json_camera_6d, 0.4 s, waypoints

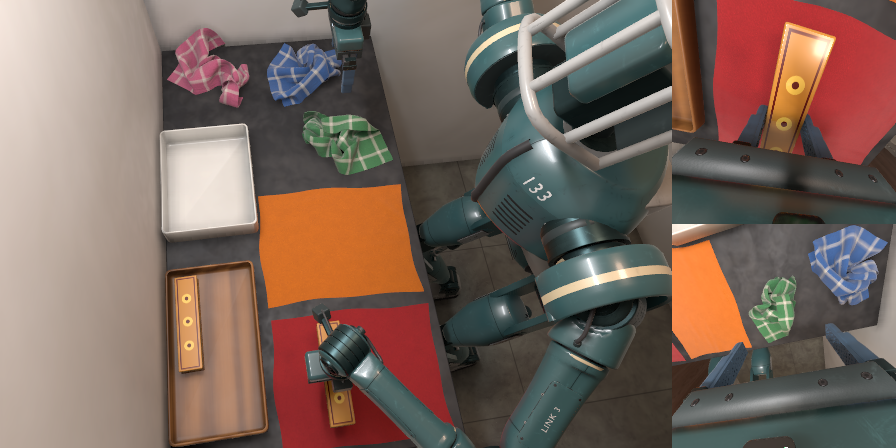R 12 -323 1048, -6 42 91, -15 -90 40, 110. L -2 279 977, -6 42 90, 98 -12 13, 46. Camera 1063, 6 -42 -91
{"right": {"position": [0.012, -0.323, 1.048], "rotation": [-0.986, 0.115, -0.117, -0.153, -0.902, 0.403], "gripper": 0.110}, "left": {"position": [-0.002, 0.279, 0.977], "rotation": [-0.164, -0.897, 0.409, 0.984, -0.122, 0.128], "gripper": 0.046}}

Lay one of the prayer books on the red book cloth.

{"right": {"position": [0.012, -0.323, 1.048], "rotation": [-0.986, 0.115, -0.118, -0.153, -0.902, 0.403], "gripper": 0.110}, "left": {"position": [0.005, 0.288, 0.997], "rotation": [-0.162, -0.897, 0.410, 0.985, -0.124, 0.119], "gripper": 0.036}}
